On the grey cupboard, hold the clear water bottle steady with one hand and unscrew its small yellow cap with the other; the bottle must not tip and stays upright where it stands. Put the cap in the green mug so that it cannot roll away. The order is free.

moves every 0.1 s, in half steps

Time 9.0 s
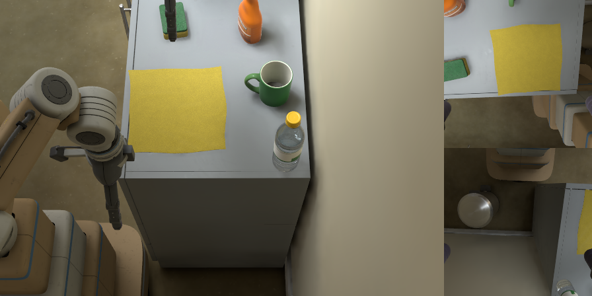C564 R450743349500600500500500600126t500426646i500574647e419667302 L471739444500600500499500400126t500575646i500426647e417669450

R497498496t500501500i500499500 L497498496t500499500i500501500
R504506499506494497500t500512500i500488500 L508504487499502496500t500488500i500512500
R515518506513488490500 L526512472498506488500i500512500e506504497
R528532510520480485500t500510499i500490499 L546522457497512482500t500489500i500511500e512510498
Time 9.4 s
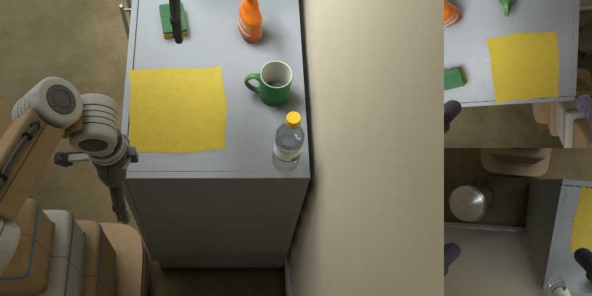C564 R453746351505600506494494600109t500437646i500562647e421668299 L476741440505600499496499400110t500563646i500437647e417669450

R538544515527470480500t500507499i500490499 L562532443497516476500t500493500i500511500e524526501
R541552518531468475500t500506500i500489500 L571538435494516475500t500494500i500511500e532536499
R541556518533468473500t500506500i500488500 L573538435492518475500t500495500i500511500
R539558519534470471500t500506500i500489500 L574536437494520473500t500494500i500511500
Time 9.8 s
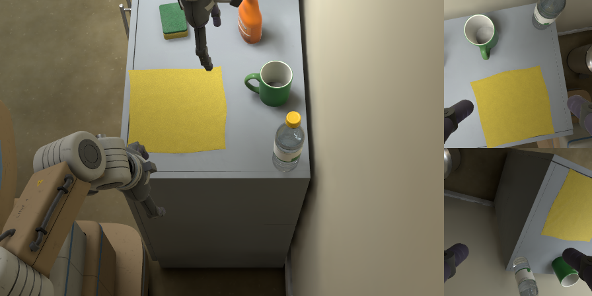C564 R463758356518593531468476591089t500445646i500550647e430676286 L492750426522597493483497402090t500556646i500450647e423675449

R535562517534470469500t500507500i500495500 L575536435494522473500t500493500i500511500
R533566518534472467500t500508500i500496500 L575536435492526471500t500492500i500511500
R529566520533474465500t500508500 L576538437491530469500t500492500i500505500
R526566527531476461500t500504500i500485499e527592464 L574536439490532469500t500492500i500504500
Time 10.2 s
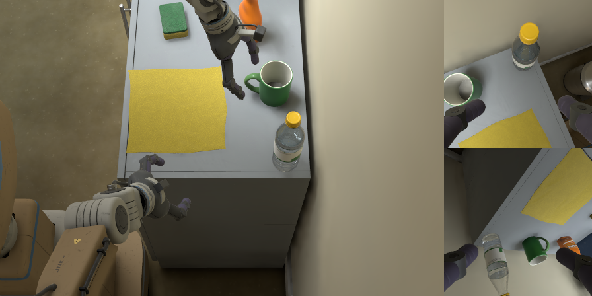C564 R471772362530577557443467575074t500454646i500544647e438692273 L510759412539590482462498407070t500546647i500460647e430683446

R525564533526478458500t500501500i500499500e521592481 L567532444490532469500t500492500
R520558540519482453500t500501500 L553526458490528473500t500501500i500506499
R515554548515488447500 L540520468493522479500t500489498i500522495
R511544549509492450500 L521508481494512487500t500495499i500507499
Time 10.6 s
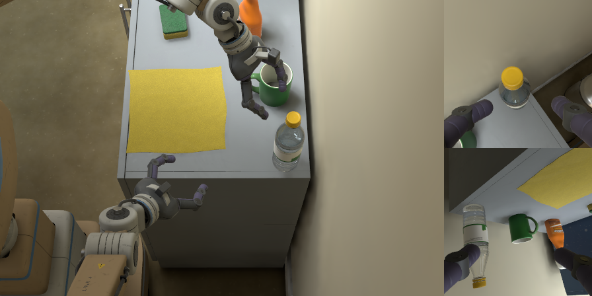C564 R476784372545556570425481563072t500455646i500543647e441712273 L521764403548582469446500416048t500538646i500473645e434693445

R509536545506494455500i500501500 Lt500485498i500513498
R505528538505496463500e496574531 L498498498500502498500t500503500i500487502
R502520528504498471500e493564523 Lt500505501i500488502
R500510516502500484500
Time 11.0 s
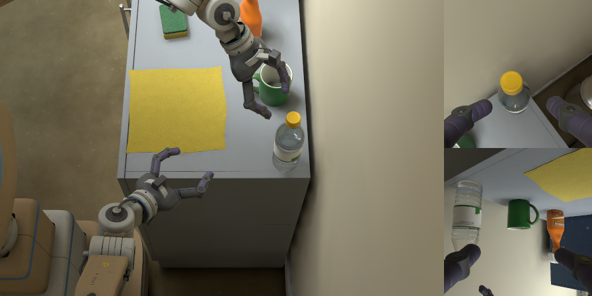C564 R478790379555542572421499561072t500455646i500544647e441727280 L522764403549581468445500417056t500537646i500465647e435694445

R499502506501500494500
hold
hold
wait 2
R497496496 L495494497
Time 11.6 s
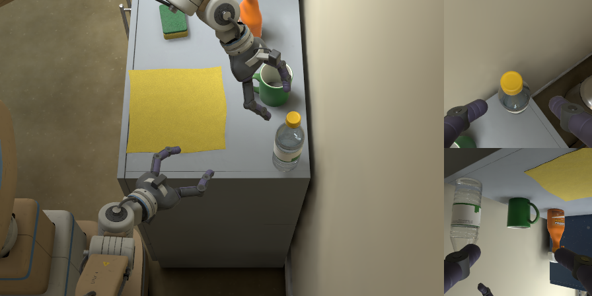C564 R478790380556541572421500561072t500455646i500544647e441729281 L522764403549581468445500417060t500539646i500462647e435694445

L493494495
R495496497
hold
R498496498 L498496498
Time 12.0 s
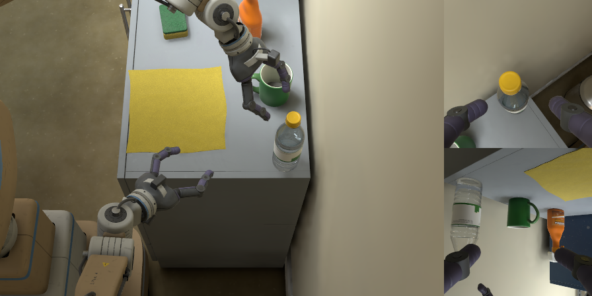C564 R478790380556541572421500561072t500455646i500544647e441729281 L521764403549581468445500417060t500539646i500462647e435694445

hold
L502504498t500495500i500505500
L517518493
L529530488t500495500i500505500
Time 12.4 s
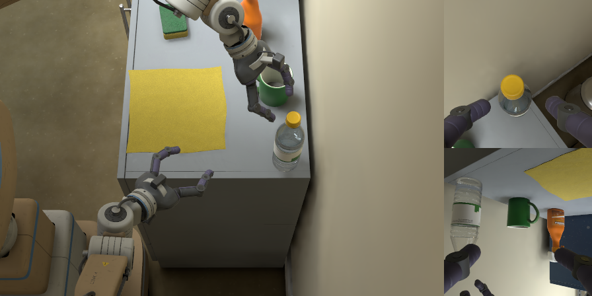C564 R478790380556541572421500561072t500455646i500544647e441728281 L525767402549581467445500417052t500534646i500466647e436696443

L529534488t500495500i500505500
L523532489t500495500i500505500
L517528490t500494499i500508499
L511522490t500498500i500503500
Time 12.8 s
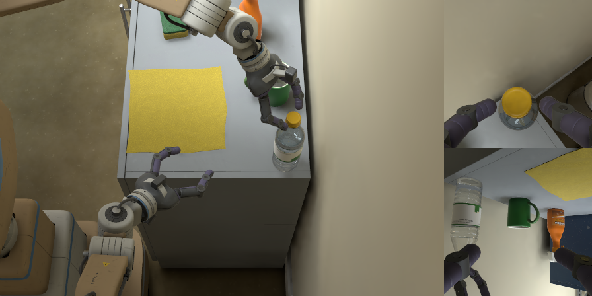C564 R478790380556541572421500561072t500455646i500544647e441728281 L530775400548581467445500417039t500528646i500473647e440703435

L503508493t500499500i500501500
L497498496
hold
Lt500495500i500505500
hold
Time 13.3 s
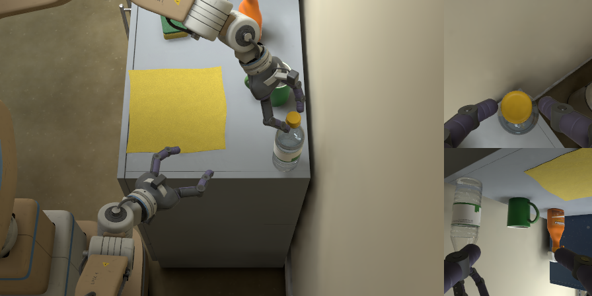C564 R478790380556541572421500561072t500455646i500544647e441728281 L531775399549581468445500417037t500527646i500473647e441705434

Lt500495500i500505500
Lt500495500i500501500
Lt500495500
Lt500497499i500505498
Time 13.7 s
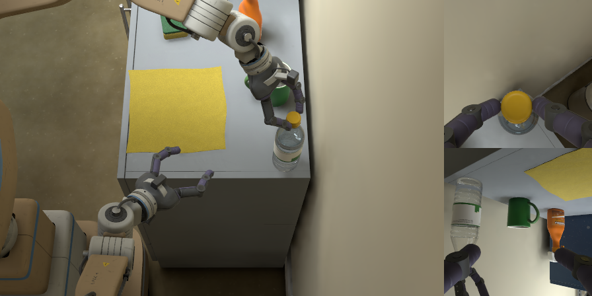C564 R478790380556541572421500561072t500455646i500544647e441728281 L531775399549581468445500417029t500521646i500476647e441705434

Lt500488495i500522492
Lt500478490i500536483
Lt500474487i500540479
Lt500474487
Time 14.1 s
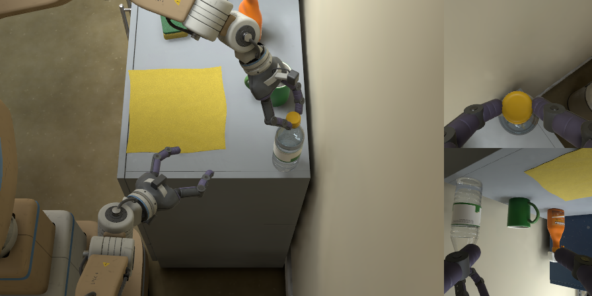C564 R478790380556541572421500561072t500455646i500544647e441728281 L531775399549581468445500417025t500520646i500479646e441705434

Lt500473487
hold
hold
hold
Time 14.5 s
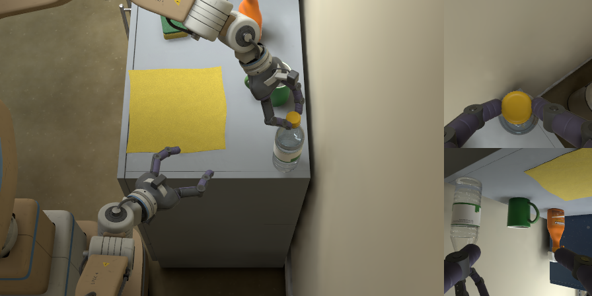C564 R478790380556541572421500561072t500455646i500544647e441728281 L531775399549581468445500417025t500520645i500479646e441705434

hold
L494494501
hold
hold
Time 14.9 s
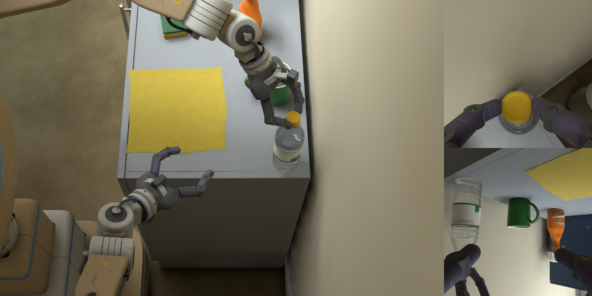C564 R478790380556541572421500561072t500455646i500544647e441728281 L531775400549581468445500417025t500520645i500479646e440705434

hold
L494484499
L488474498
L473474498
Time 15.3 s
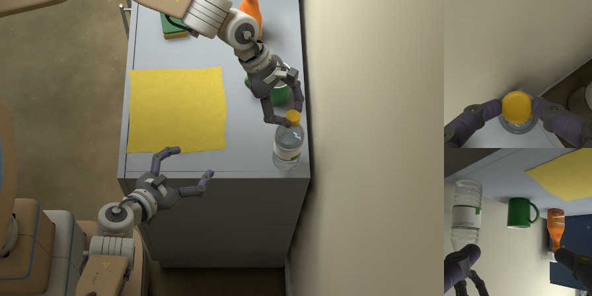C564 R478790380556541572421500561072t500455646i500544647e441728281 L530773400549581468445500417025t500520645i500479646e440703435

L457478498
L445474496
L437470495
L422476495
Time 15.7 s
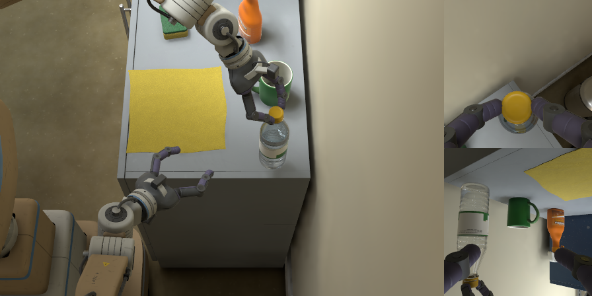C564 R478790380556541572421500561072t500455646i500544647e441728281 L520769399549581468445500417025t500520645i500479646e435695445

L410486495
L412494494
L416498494
L428506494
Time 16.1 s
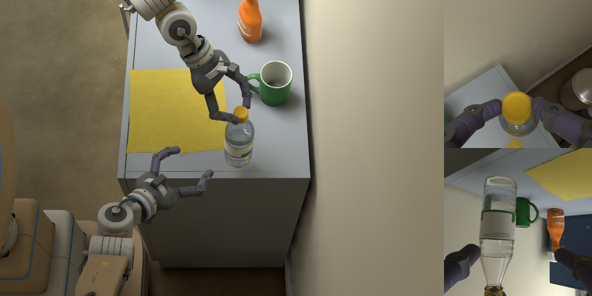C564 R478790380556541572421500561072t500455646i500544647e441728281 L501768398550581468445500417025t500520645i500479646e428691457

L441512496
L455514496
L465514499
L478514499
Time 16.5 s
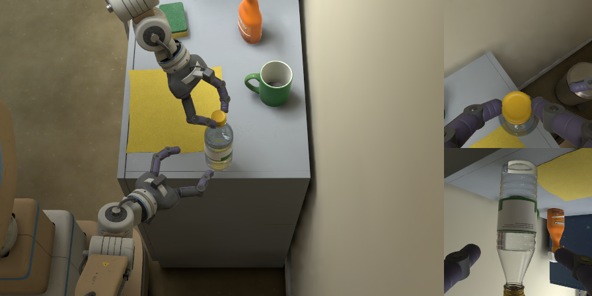C564 R478790380556541572421500561072t500455646i500544647e441728281 L491772398549581468445500417025t500520645i500479646e426692461

L488512498
L493510497
L498508498t500480491i500531486
L498504498t500493498i500511497
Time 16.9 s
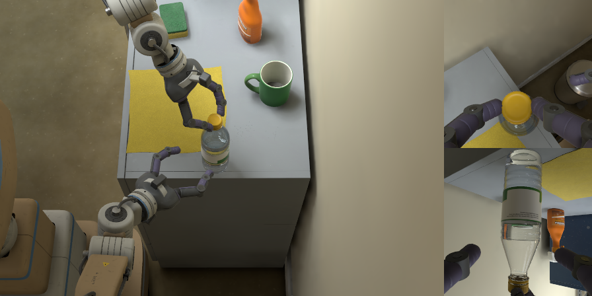C564 R478790380556541572421500561072t500455646i500544647e441728281 L490775398549581468445500417025t500520645i500479646e426694461

Lt500501500i500499500
Lt500503500i500497500
Lt500505500i500496500
Lt500510500i500492500
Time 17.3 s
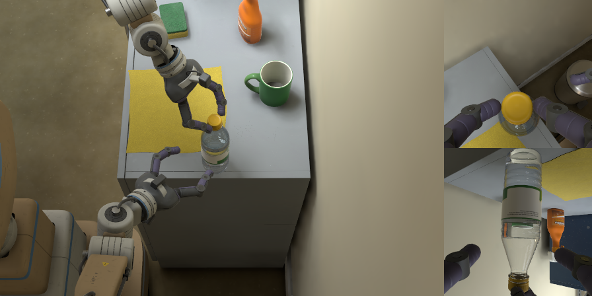C564 R478790380556541572421500561072t500455646i500544647e441728281 L490775398549581467445500417032t500524646i500475646e426694461

Li500493500
Lt500505500i500496500
hold
L498496498
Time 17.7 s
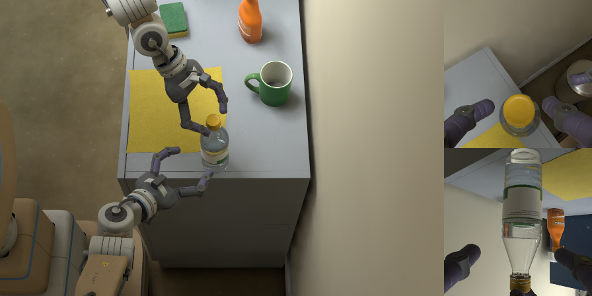C564 R478790380556541572421500561072t500455646i500544647e441728281 L490775398549581468445500417046t500532646i500469646e426694461

hold
hold
hold
hold
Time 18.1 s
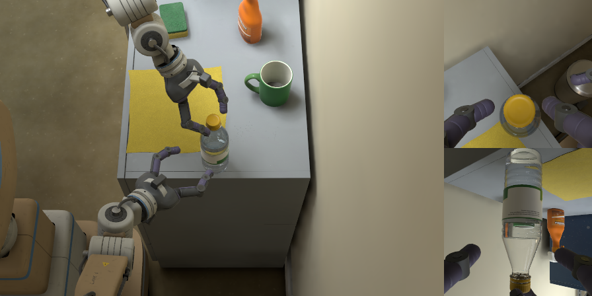C564 R478790380556541572421500561072t500455646i500544647e441728281 L490775398549581468445500417046t500532646i500469646e426694461

L497498496
L499498496
hold
hold
hold
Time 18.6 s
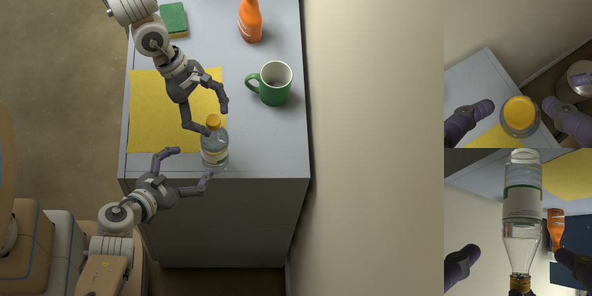C564 R478790380556541572421500561072t500455646i500544647e441728281 L490775398549581468445500417046t500532646i500469646e426694461

R509496517t500503500i500495500 L498498498510500515500
R517496536500500498500t500512499i500482498 L499498496523502533500
R522496543t500505500i500495500 L501496496535502549500
R524496541t500504500i500498500 L501496496541504557500i500501500
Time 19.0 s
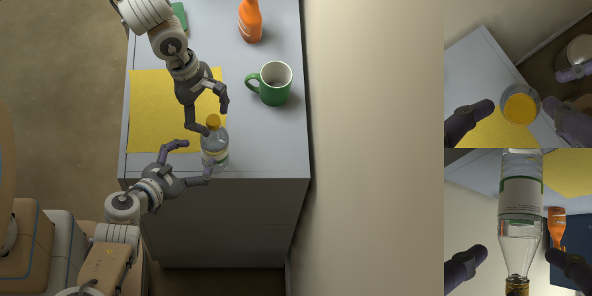C564 R482790387556540572421500561053t500463646i500533646e440730287 L490776399529594480444500417046t500532646i500469646e432689447

R525496537 L499494492537512549500t500496500i500506499
R525496535 L497494492529520536500t500501500i500501500
R521496533 L495494495517526520500t500499500
R516498528t500505500i500495500 L495494497505526505500t500501500
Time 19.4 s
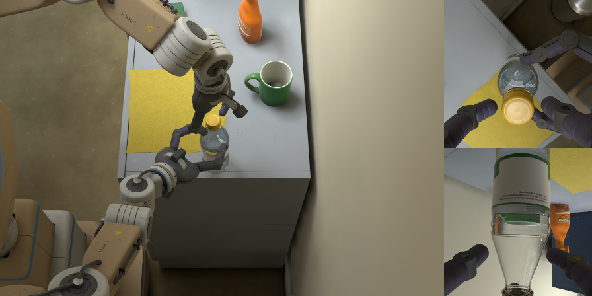C564 R488790395556540573421500561056t500463646i500536646e439732295 L490776398500600500432500426043t500531646i500472646e438690419

R508496515 L496496501500516500500
Rt500505500 Li500499500
Rt500505500i500495500
Rt500505500i500495500 L496498499502500500500
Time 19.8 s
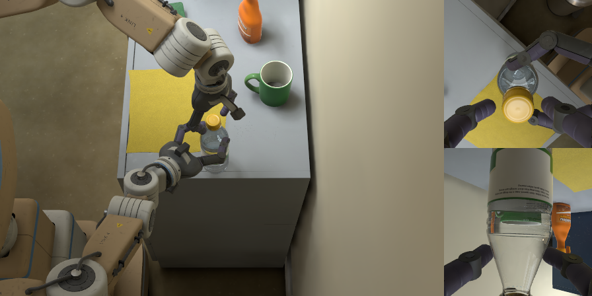C564 R489790397556541572421500561046t500469646i500531646e438733298 L490776398500600499427500431044t500531646i500470646e437689418

Rt500501500i500499500 L496498499
Rt500511497i500482495 L496498499
Rt500523492i500465486
Rt500532486i500455477
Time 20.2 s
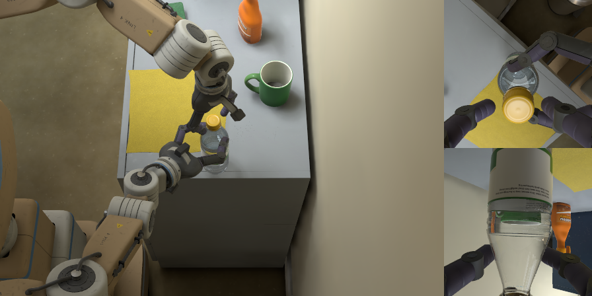C564 R489790397556540572421500561040t500471646i500528646e438733298 L490776398500600500427500431044t500531646i500470646e437689418

Rt500531487i500457479
Rt500532487i500456478
Rt500530487
hold
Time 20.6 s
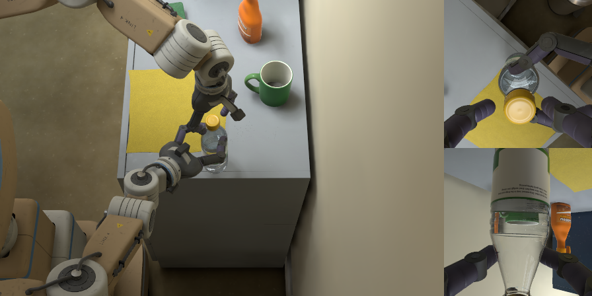C564 R489790397556541572421500561035t500475645i500526646e438733298 L490776398500600500427500431044t500531646i500470646e437689418

Rt500529488
hold
hold
hold
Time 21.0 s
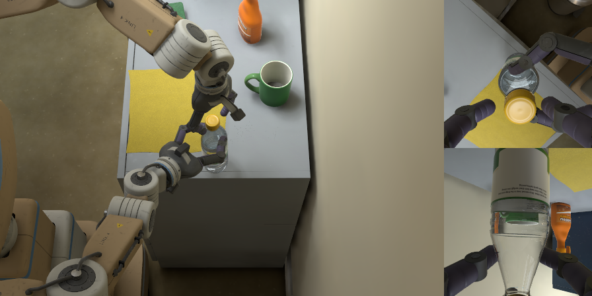C564 R489790397556541572421500561035t500475645i500526646e438733298 L490776398500600500427500431044t500531646i500470646e437689418

hold
L494498499
hold
hold
